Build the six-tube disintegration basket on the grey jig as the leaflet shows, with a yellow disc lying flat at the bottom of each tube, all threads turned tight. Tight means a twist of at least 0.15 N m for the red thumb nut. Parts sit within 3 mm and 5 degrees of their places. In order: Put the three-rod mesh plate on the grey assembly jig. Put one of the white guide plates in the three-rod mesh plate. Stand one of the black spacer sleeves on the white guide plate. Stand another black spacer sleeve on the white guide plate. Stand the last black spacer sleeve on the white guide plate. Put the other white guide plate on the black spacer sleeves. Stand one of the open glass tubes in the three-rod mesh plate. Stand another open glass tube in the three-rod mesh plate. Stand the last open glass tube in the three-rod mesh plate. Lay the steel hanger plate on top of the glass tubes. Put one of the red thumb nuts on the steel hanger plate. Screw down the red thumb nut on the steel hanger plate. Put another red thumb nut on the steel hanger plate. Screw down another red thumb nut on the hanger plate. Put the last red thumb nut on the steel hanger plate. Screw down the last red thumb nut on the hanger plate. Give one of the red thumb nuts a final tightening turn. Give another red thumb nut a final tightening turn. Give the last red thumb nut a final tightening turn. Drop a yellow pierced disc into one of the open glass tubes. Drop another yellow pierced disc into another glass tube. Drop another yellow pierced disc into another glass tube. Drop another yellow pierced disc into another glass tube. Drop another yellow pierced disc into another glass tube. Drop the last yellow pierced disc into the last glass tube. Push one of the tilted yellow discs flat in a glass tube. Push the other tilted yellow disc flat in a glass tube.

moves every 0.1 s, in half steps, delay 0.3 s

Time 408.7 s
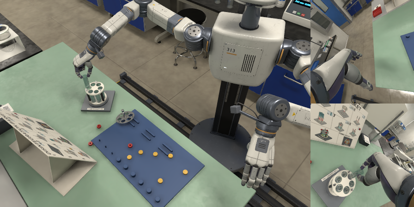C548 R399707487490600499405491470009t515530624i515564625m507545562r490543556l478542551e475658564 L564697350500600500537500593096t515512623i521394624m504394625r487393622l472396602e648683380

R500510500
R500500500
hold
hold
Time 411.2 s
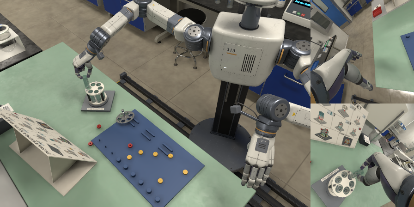C548 R399707487490600500405491469009t514530624i515564625m507545562r490543556l478542551e474658563 L564697350500600500537500593096t515512623i521394624m504394625r487393622l472396602e649683380

hold
hold
hold
hold
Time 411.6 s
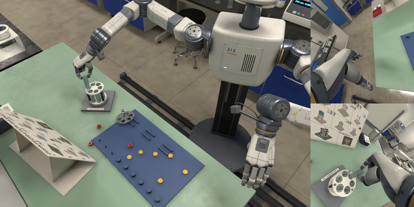C548 R399708487490600500405491470009t514530624i516563625m507545562r490543556l478542551e474657563 L564697350500600500537500593096t515512623i521394624m504394625r487393622l472396602e648683380

hold
hold
R500494500t502512497
R500490500
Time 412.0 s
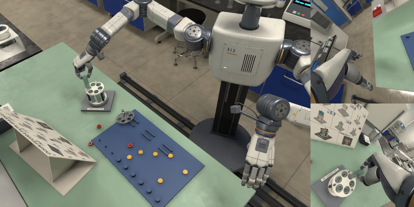C548 R399708487490600500405491470010t514530624i516563625m507545562r490543556l478542551e474657563 L564697350500600500537500593096t515512623i521394624m504394625r487393622l472396602e649683380

hold
R500496500
hold
hold
hold
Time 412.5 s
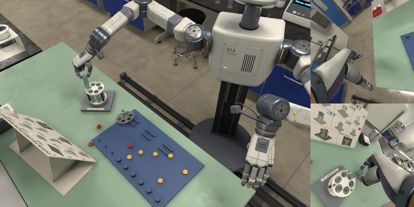C548 R399707487490600500405491470010t515529624i516563625m507545562r490543556l478542551e474657563 L564697350500600500537500593096t515512623i521394624m504394625r487393622l472396602e649683380

R500474500
R502452496
R507444486
R517460469
R534488441
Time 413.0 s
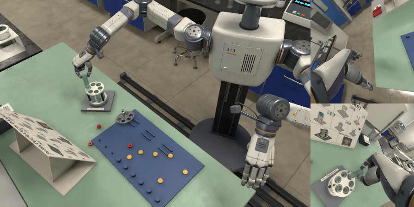C548 R399704487490600500405491470010t515529624i516563625m507545562r490543556l478542551e474657563 L564697350500600500537500593096t515512623i521394624m504394625r487393622l472396602e648683380

R551516412500500498500
R562538392
R566548384
R566556384
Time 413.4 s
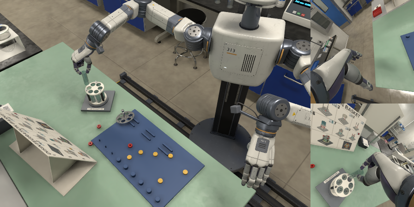C548 R402697482490600500405491470010t515529624i516563625m507545562r490543556l478542551e472657561 L564697350500600500537500593096t515512623i521394624m504394625r487393622l472396602e648683380

R566562386
R566566390
R564570394
R557572404
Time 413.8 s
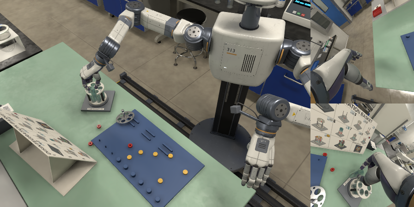C548 R415706460491600500405491470010t515529624i516563625m507545562r490543556l478542551e463663549 L564697350500600500537500593096t515512623i521394624m504394625r487393622l472396602e648683380

R547572418
R530564447
R517552473
R504530494
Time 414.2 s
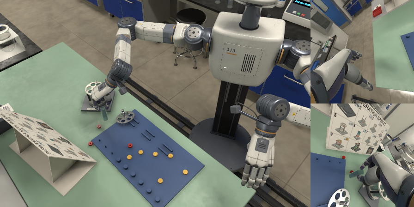C548 R427719439491600500405492470010t515529624i516563625m507545562r490543556l478542551e454675531 L564697350500600500537500593096t515512623i521394624m504394625r487393622l472396602e648683380

R502512500498498500500
hold
hold
hold
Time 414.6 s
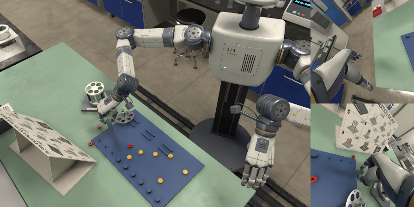C548 R431730432491600500405492470010t515529624i516563625m507545562r490543556l478542551e453681523 L564697350500600500537500593096t515512623i521394624m504394625r487393622l472396602e648683380

R498500500500500496500
R498498500502500492500
R498498500502502492500
R498498500502500492500
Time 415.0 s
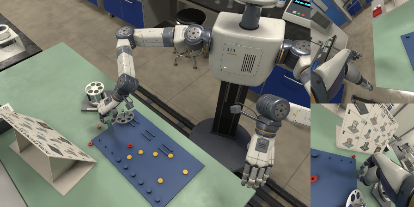C548 R431730432491600499405491469010t515529624i516563625m507545562r490543556l478542551e453680524 L564697350500600500537500593096t515512623i521394624m504394625r487393622l472396602e649683380

hold
R498500500500500498500
R500500500
hold
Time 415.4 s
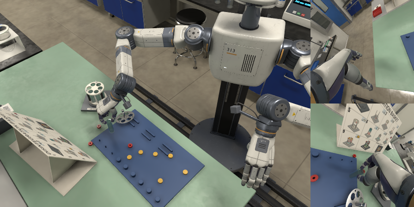C548 R431730432497600500405497469010t515529624i516563625m507545562r490543556l478542551e453680524 L564697350500600500537500593096t515512623i521394624m504394625r487393622l472396602e649683380

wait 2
R500504500
R500506500
R500506500
R500506500
R500506500
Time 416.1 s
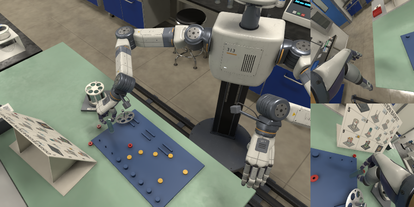C548 R431730432497600500405497469010t515529624i516563625m507545562r490543556l478542551e453680524 L564697350500600500537500593096t515512623i521394624m504394625r487393622l472396602e649683380

R500506500
R500506500
R500506500
R500506500
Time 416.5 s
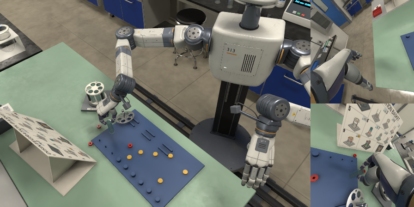C548 R431731432497600500405497469010t515529624i516563625m507545562r490543556l478542551e453681523 L564697350500600500537500593096t515512623i521394624m504394625r487393622l472396602e649683380

R500504500
R500500500
hold
hold
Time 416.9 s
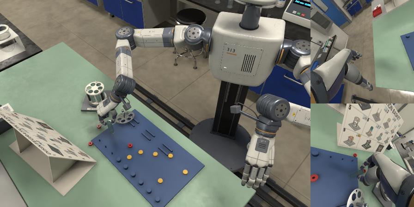C548 R431732432497600500405497469010t515529624i516563625m507545562r490543556l478542551e453681523 L564697350500600500537500593096t515512623i521394624m504394625r487393622l472396602e648683380

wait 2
R500500500
Rt501506499i501494499
Rt500501500i500499500
Rt500498500i500502500
Rt500496500i500504500
Rt500490500i500510500m500500502r500499502l500499501
Rm500499506r500498506l501497503
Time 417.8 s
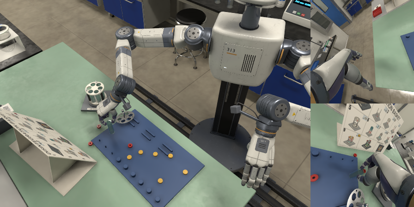C548 R431732432497600500405497469011t515529624i516564626m507545562r490543556l478542551e453681523 L564697350500600500537500593096t515512623i521394624m504394625r487393622l472396602e649683380

Rt500495500r500499505l500499504
Rm499500506r500499503l500499503
Rm499500505r500500502l500499505
Rm500499505r500500502
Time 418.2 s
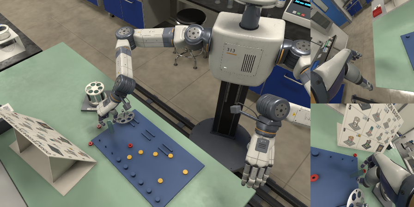C548 R431732432497600500405497469023t515520624i515573626m507545565r490541558l478541552e453681523 L564697350500600500537500593096t515512623i521394624m504394625r487393622l472396602e649683380

Rr500500502l501500504
Rr500500502l501500502
Rr500500502
Rr500500502
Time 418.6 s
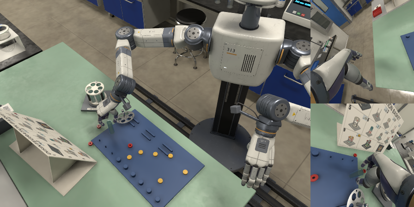C548 R431732432497600500405497469025t515519624i515575626m506544572r490541562l478539558e453681523 L564697350500600500537500593096t515512623i521394624m504394625r487393622l472396602e649683380

hold
R500496500i499499500r500500501
R500476500t501505499i500494499
R500456500t501503500i500497500
R502460502498500502500t501505499i501495499
R504480502496500504500t500498500i500501500
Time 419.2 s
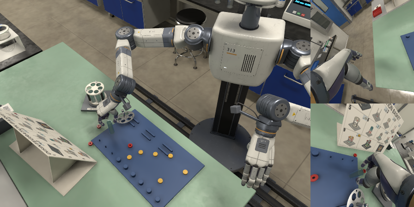C548 R431732432497600500405497469025t515519624i515574626m507543574r490541565l479539560e453681523 L564697350500600500537500593096t515512623i521394624m504394625r487393622l472396602e649683380

R502496504t500499500
hold
hold
hold
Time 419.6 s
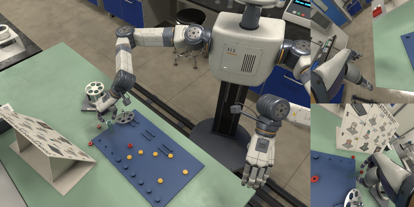C548 R431725432496600499405495469018t516523624i516570625m507543574r490541566l479539560e453679524 L564697350500600500537500593096t515512623i521394624m504394625r487393622l472396602e649683380

R500514498
R500528498
R500534498
R500528500
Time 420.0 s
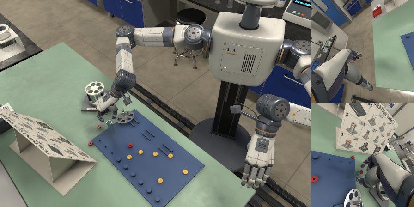C548 R431725432495600499405495469021t515522624i515572625m507543574r490541566l479539560e453679525 L564697350500600500537500593096t515512623i521394624m504394625r487393622l472396602e649683380

R500516500
hold
hold
hold
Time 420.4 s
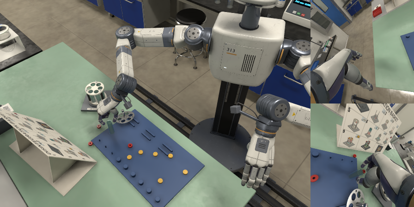C548 R431731432495600499405495469021t515522624i515572625m507543574r490541566l479539560e453680524 L564697350500600500537500593096t515512623i521394624m504394625r487393622l472396602e649683380

Rt500511500i500489500
hold
Rt500502500i500497500
R500500500500502500500t500503499i501496498l500500499
Rt501509498i502491497m500500497r500500497l500500498
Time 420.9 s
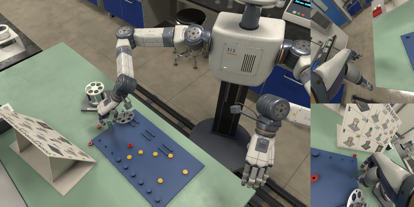C548 R431731432495600499405495469013t515527624i515566626m507543574r490541566l479539560e453680524 L564697350500600500537500593096t515512623i521394624m504394625r487393622l472396602e649683380

Rt501512497i501489497l501500497
Rm500500497
Rt501512497i501489497m500500497r499500497l501501497
Rm500500497
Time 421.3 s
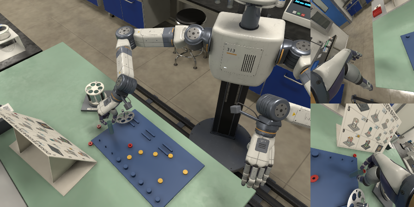C548 R431731432495600499405495470009t515529624i516563625m507543571r491541563l479539558e453681524 L564697350500600500537500593096t515512623i521394624m504394625r487393622l472396602e649683380

Rm500500497r500500497l500500498
Rm500500497r500501497l500500498
R500496500
R500474500m500500497r500501497l500501498
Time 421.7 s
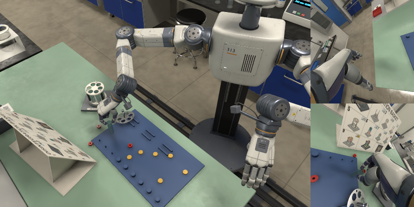C548 R431731432495600499405495470009t516529624i515563625m507544568r490541561l479540555e453681524 L564697350500600500537500593096t515512623i521394624m504394625r487393622l472396602e649683380

R498448502
R494430508
R489428520m500501498r499501499l500501499
R472428551
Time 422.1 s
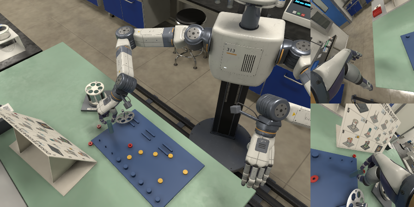C548 R431727432495600499405495470009t516529624i515563625m507544565r490542557l479540552e453680524 L564697350500600500537500593096t515512623i521394624m504394625r487393622l472396602e649683380

R453434582
R440438606
R434444614
R432450619498498500500e556438598
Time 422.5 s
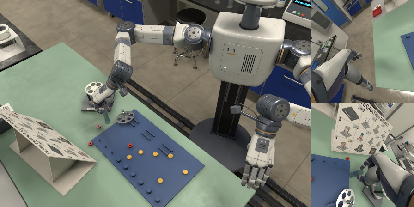C548 R427715439495600499405495470009t516529624i515563625m507545563r490542556l478541551e454676528 L564697350500600500537500593096t515512623i521394624m504394625r487393622l472396602e649683380

R430456621
R428462623
R430470621
R440486606
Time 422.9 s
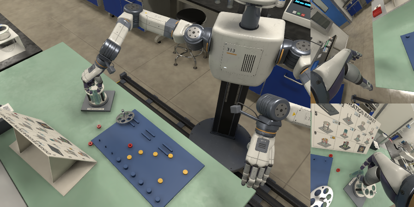C548 R415704461495600498405495469009t516529624i515563625m507545563r490542556l478541551e462663547 L564697350500600500537500593096t515512623i521394624m504394625r487393622l472396602e649683380

R451504584
R472526549
R489536518
R498530502
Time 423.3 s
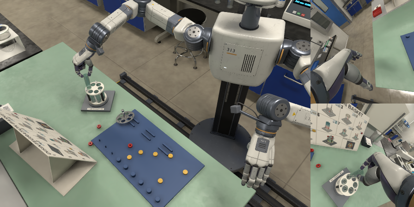C548 R402699483495600498405495469009t516529624i515563625m507545563r490542556l478541551e472656561 L564697350500600500537500593096t515512623i521394624m504394625r487393622l472396602e648683380

hold
hold
hold
hold
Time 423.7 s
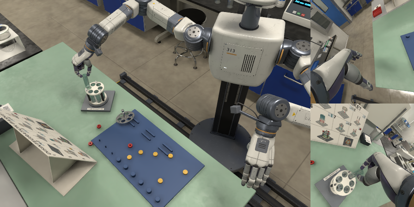C548 R399705487495600498405495469009t516529624i515563625m507545563r490542556l478541551e475655563 L564697350500600500537500593096t515512623i521394624m504394625r487393622l472396602e648683380

R502504500502500504500
R502508500504500506500
R502510500
R500508500
R500508500
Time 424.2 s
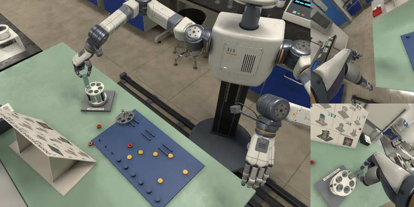C548 R399706487494600499405493469009t516529624i515563625m507545563r490542556l478541551e475655563 L564697350500600500537500593096t515512623i521394624m504394625r487393622l472396602e648683380

R500508500
R500508500
R500508500
R500500500
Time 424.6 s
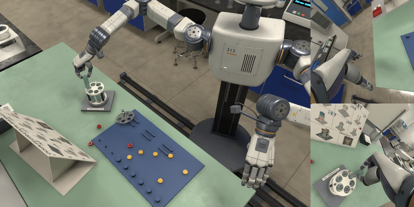C548 R399707487492600500405493469009t516529624i515563625m507545563r490542556l478541551e475654563 L564697350500600500537500593096t515512623i521394624m504394625r487393622l472396602e648683380

hold
hold
hold
hold
